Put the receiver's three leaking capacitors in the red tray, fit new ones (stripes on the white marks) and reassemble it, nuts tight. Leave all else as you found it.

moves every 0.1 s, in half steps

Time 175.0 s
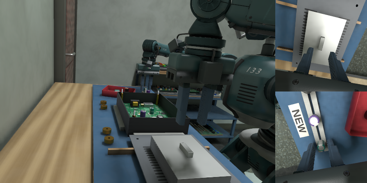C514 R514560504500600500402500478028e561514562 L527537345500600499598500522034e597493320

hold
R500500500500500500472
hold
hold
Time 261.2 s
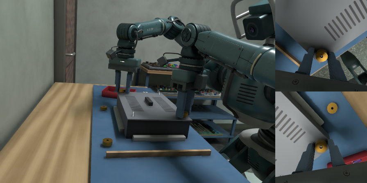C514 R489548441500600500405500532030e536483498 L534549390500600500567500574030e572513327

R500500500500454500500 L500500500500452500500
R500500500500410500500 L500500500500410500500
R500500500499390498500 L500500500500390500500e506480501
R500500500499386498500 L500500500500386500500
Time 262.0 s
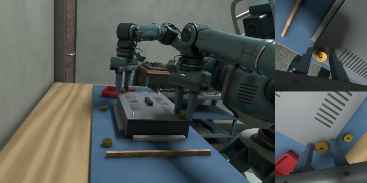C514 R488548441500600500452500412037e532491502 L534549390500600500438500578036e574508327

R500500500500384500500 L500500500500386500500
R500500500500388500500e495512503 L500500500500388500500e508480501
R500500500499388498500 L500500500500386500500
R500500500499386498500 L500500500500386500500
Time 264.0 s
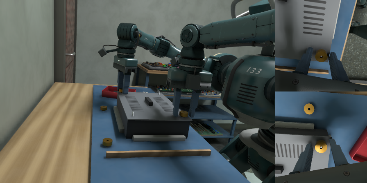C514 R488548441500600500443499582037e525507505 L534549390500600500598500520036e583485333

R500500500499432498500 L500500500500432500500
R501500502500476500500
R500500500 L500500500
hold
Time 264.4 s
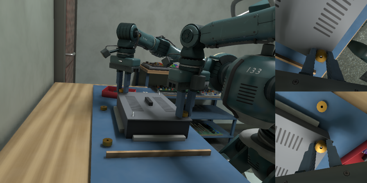C514 R488548441500600500421500561023e526506505 L534549390500600500588500548022e584483334

hold
R500500500500508500500 L500500500500508500500
R500500500500548500500 L500500500500548500500
R500500500501590502500 L500500500500590500500
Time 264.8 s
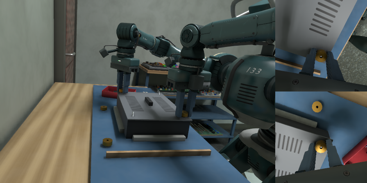C514 R488548441500600500439500579023e526506505 L534549390500600500597500525022e583484333

R500500500501610502500 L500500500500608500500e492520489
R500500500501612502500 L499500498501610502500
R500500500501614502500 L499500498501614502500
R500500500501612502500 L499498498500614500500
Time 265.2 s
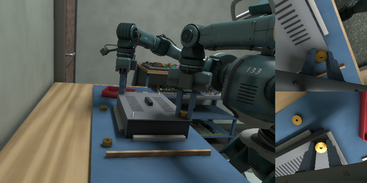C514 R488548441500600499518501598023e526505505 L535550390500600500584500445022e581490331

R500500500503614500500e506484498 L497498500500614500500e491522491
R500500500503614500500 L497498500502614499500
R501500502503614500500 L497498500502614499500
R501500502503612500500 L497498500501612502500e494518495
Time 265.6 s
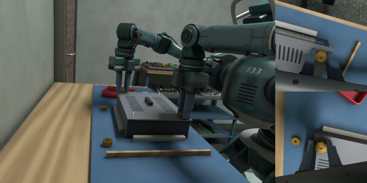C514 R488548441500600499585501552023e527502505 L535550390500600500514500401022e579495329

R501500502503614500500 L497498500501614502500
R501500502503614500500e505482494 L497498500501614502500
R501500502502612499500 L497498500501612502500
R501500502502614499500 L496498501503614500500
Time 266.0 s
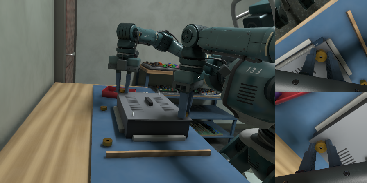C514 R488548441500600499596500471023e528499505 L535550390500600499435500424022e578499328

R501500502502616499500 L496498501502614499500e495516496
R501500502502614499500e508480494 L496498501502614499500
R501500502502614499500 L498498501503614500500
R501500502502612499500 L498498501503612500500
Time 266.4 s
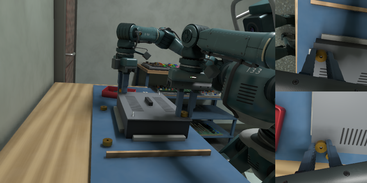C514 R488548441500600499540499408023e529495504 L535550390500600500400500499022e576503327

R501500502502612499500 L498498501502612499500
R501500502502612499500 L498498501500612500500e493516500
R501500502502614499500 L498498501500614500500
R501500502502614499500e512478489 L498498501500614500500
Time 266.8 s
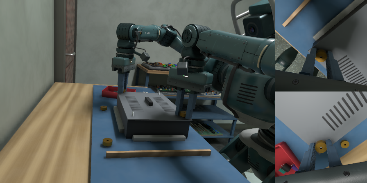C514 R488548441500600499459499409023e531492503 L535550390500600500433500574022e575507327

R501500502502612499500 L498498501499612498500e494510502
R501500502502614499500 L498496501499614498500
R501500502503614500500 L498496501499614498500
R501500502503612500500 L497496500500612500500
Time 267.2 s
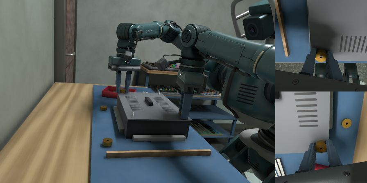C514 R488548441500600499404499471023e533488501 L535550390500600500511499599022e573511327

R501500502502612499500 L497496500500612500500e496508501
R501500502502606499500 L497496500498606501500
R501500502502568499500 L497496500498568501500
hold
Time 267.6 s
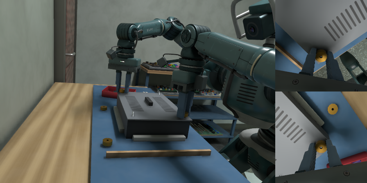C514 R488548441500600499405500531023e535484499 L535550390501600500567499575022e572513327

R500500503502504499500
hold
R501500502502500499510 L499496498498500501510
R501500502502498499507 L499496498498500501508
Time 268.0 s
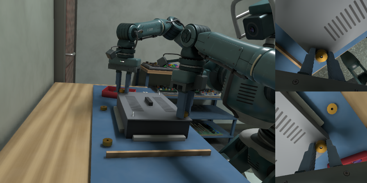C514 R488548441500600500405500532028e536484499 L534550390500600500567500574030e572513327

hold
R500500500500500500500 L500500500500498500500
R499500498500492500507 L500502500500490500507
R499500498500452500500 L500502500500452500500
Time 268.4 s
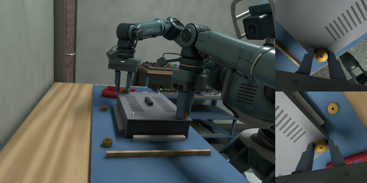C514 R488548441500600500403500525036e535484499 L534550390500600500561500579030e572513327

R500500500500412500500 L500500500500412500500
R500500500499392498500 L500500500500392500500e507480500
R500500500499386498500e491516509 L501500502500386500500
R500500500500386500500 L500500500500386500500
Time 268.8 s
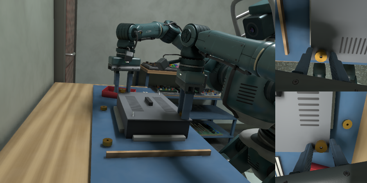C514 R488548441500600500415500448037e533488501 L534550390500600500486500599037e574510327

R500500500500386500500 L500500500500386500500
R500500500499386498500 L500500500500386500500
R500500500499388498500 L500498500501386502500
R500500500500388500500 L500500500501388502500e510478500
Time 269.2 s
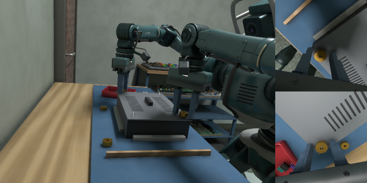C514 R488548441500600500483500402037e531492503 L534549390500600500416500554037e575507327

R500500500500388500500 L500502500500388500500
R500502500500386500500 L500500500500388500500
R500500500499388498500 L500500500500388500500
R500500500499386498500e495512503 L500500500500386500500e508480501
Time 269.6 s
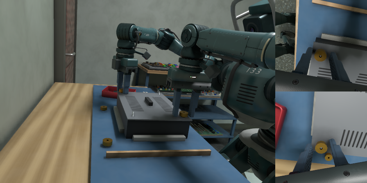C514 R488548441501600500562500422037e529496504 L534550390500600500404500474037e576503327

R500500500500386500500 L500500500500386500500
R500500500500386500500 L501500502500386500500
R500500500499386498500 L500500500500386500500
R500500500499388498500 L500500500500388500500e510478503
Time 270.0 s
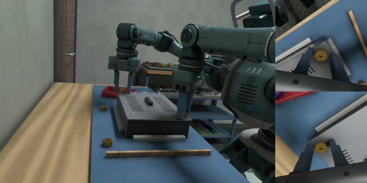C514 R488548441500600500600500495037e528499504 L534550390500600500456500410037e577500328

R500500500500386500500 L500500500500386500500
R500500500500386500500 L501500502500386500500
R500500500499388498500 L500500500500386500500
R500500500499388498500e497506500 L500500500500388500500e510474507
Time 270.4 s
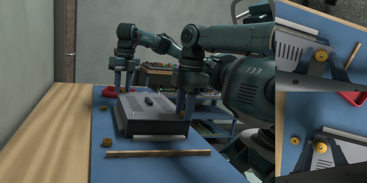C514 R488548441500600500570500572037e527503505 L534550390500600500539500408037e579495329

R500500500500388500500 L500500500499388498500
R502500499500386500500 L500500500497386500500
R500502500500386500500 L502500499498386501500
R499500498500386500500 L500500500500386500500e513474511
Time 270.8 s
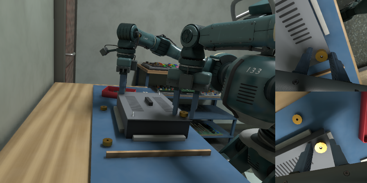C514 R488549441499600500492500600037e526505505 L534550390500600500595500468037e581490331

R500500500502386499500 L501500502500386500500
R500500500500386497500 L500500500500388500500
R500500500499394498463 L502500499500394500463
R500500500500434500500e500498500 L500500500499434498500
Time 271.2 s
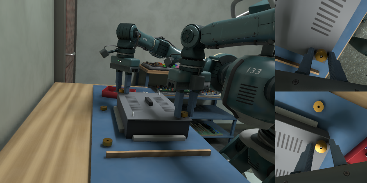C514 R488549441500600500424500565030e525508505 L534550390500600500590500544027e584484333

R500500500500476500500 L501500502500478500500
L500500500500496500500
hold
hold
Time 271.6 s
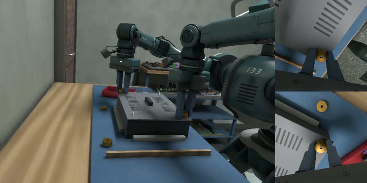C514 R488549441500600500421500561023e525507505 L534550390500600500587500548023e584484334

R500500500500508500500 L500500500500510500500
R500500500500548500500 L500500500500548500500
R500500500500590500500 L500500500500590500500
R500500500501610502500 L500500500500610500500e490522490
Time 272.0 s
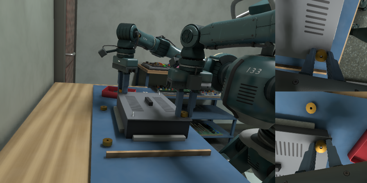C514 R488549441500600500456500590023e526506505 L534550390500600499600500505023e583486333

R500500500501614502500 L500500500502612499500
R500500500501614502500 L500500500502612499500
R500500500501614502500 L498498501502614499500
R498500501501612502500e506482498 L498498501502614499500e491520491
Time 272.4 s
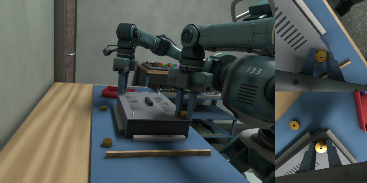C514 R488549441500600500538500593023e526505505 L535550390500600499570500429023e580492330

R498500501501614502500 L498498501502614499500
R498500501503614500500 L498498501502612499500
R500500503503614500500 L498498501502614499500e493520493
R500500503503612500500 L497498500502614499500
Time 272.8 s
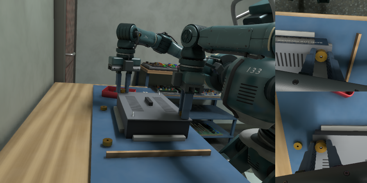C514 R488549441500600499594500533023e527502505 L535550390500600499493499400023e579496329

R500500503503614500500 L497498500502614499500
R501500502503614500500 L497498500503612500500e497518495
R501500502503614500500e509482499 L497498500503614500500
R501500502503614500500 L497498500502614499500
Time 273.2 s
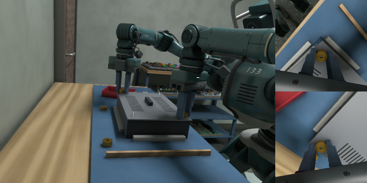C514 R488549441500600499587499451023e528499504 L535550390500600499420499439023e577500328

R502500503503614500500 L497498500502612499500
R502500503503614500500 L497498500502614499500
R502500503503614500500e510478493 L497498500502614499500e494516499
R501500502503612500500 L497498500502612499500
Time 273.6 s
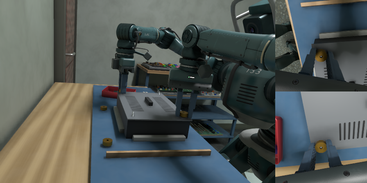C514 R488549441500600499521499402023e530495504 L535550390499600500402499520023e576505327

R501500502503612500500 L497498500500612497500
R501500502502614499500 L497498500499614498500
R501500502502614499500 L497498500500612500500e494514499
R501500502502612499500 L497498500499612498500
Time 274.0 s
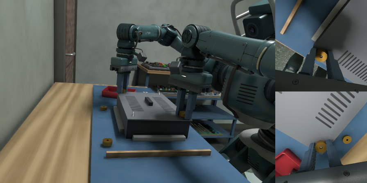C514 R488549441499600499440499420023e531492503 L535550390500600501450500586023e574509327

R501500502502614499500e512474486 L497496500499614498500
R501500502502614499500 L497496500500614500500
R501500502502616499500 L497496500498616501500e494510502
R501500502502616499500 L497496500498616501500
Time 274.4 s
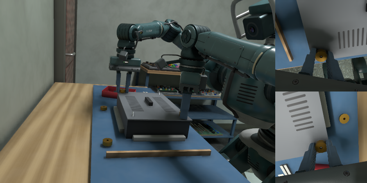C514 R488549441499600499401499490023e534487501 L535550390500600500530500595024e573512327

R501500502502610499500 L497496500498610501500
R500500500502572499500 L499498498500572500500
R500500500500530500500 L500498497
hold
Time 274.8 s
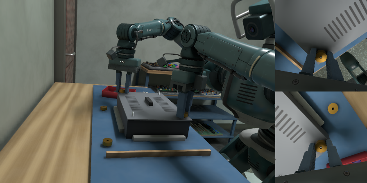C514 R489549441500600500405500530024e535484499 L534550390500600501566499575022e572514327

hold
R500500500500504500510 L500498497498502501508
R500500500500504500506
hold
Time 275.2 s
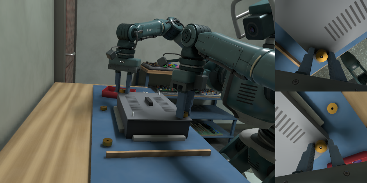C514 R489549441500600500405500532030e535484499 L534550390500600500566500575030e572514327

hold
R500500500500494500507 L500500500499494498507
R499500498500460500500 L500500500500460500500e504488499
R500500500500424500500 L500500500500424500500
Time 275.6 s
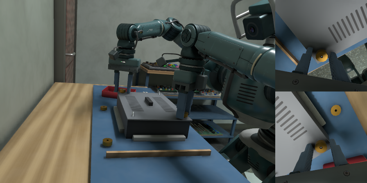C514 R488549441500600500401500512037e535485499 L534550390500600500550500587037e572513327

R500500500500408500500 L500500500500408500500
R500500500500406500500 L501500502500406500500
R500500500500406500500 L501500502500406500500e506486498
R500500500502404499500 L500500500500406500500
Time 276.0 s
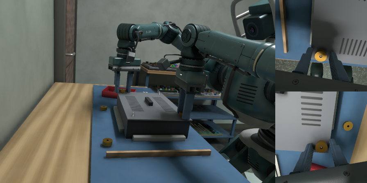C514 R489549441500600500417500444037e533489501 L534550390500600500481500598037e573510327

R500500500500404497500 L499500498500404500500
R500500500499406498500 L500500500501404502500e507484500
R500500500498404501500 L501500502501404502500
R500500500500410500500e495510503 L500500500500410500500
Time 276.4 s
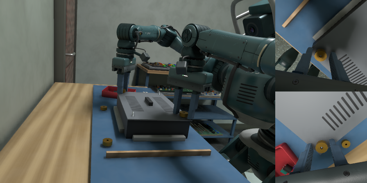C514 R489549441500600500474500403037e531493503 L535550390500600500422500562037e575507327

R500500500500444500500 L499500498502444499500
R499500498500480500500 L500500500500480500500
R500500500
R500500500500500500463 L500500500500500500463
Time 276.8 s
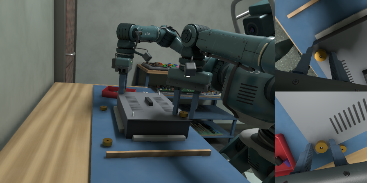C514 R488549441500600500490500400037e530493503 L534550390500600500412500548036e575506327

hold
hold
hold
L498500501
hold
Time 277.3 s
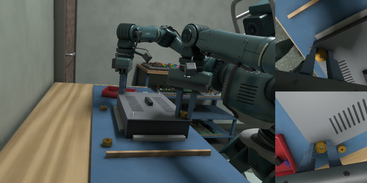C514 R488549441500600500490500400023e530493503 L535550390500600500412500548023e575506327

R500500500500508500500 L498500501500508500500
R500500500500544500500 L498500501500544500500
R498500501500586500500 L498500501500584500500
R498500501500606500500 L498500501500602500500e494510502
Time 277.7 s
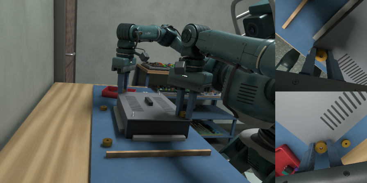C514 R488549441500600499453499412025e531492503 L535550390500600500437500578022e574508327

R500500503501608502500 L498500501500608500500
R501500502503606500500e514476488 L498500501500610500500
R500500503502610499500 L498500501500614500500
R500500503500608500500 L500500500500610500500
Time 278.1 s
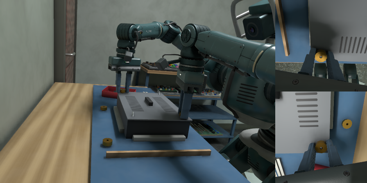C514 R488549441500600499405500470025e533488501 L534550390500600500509500600025e573511327

R500500503501602502500 L500500500500602500500e497510500
R500500500503566500500 L502500499500566500500
R500500500502526499500
hold
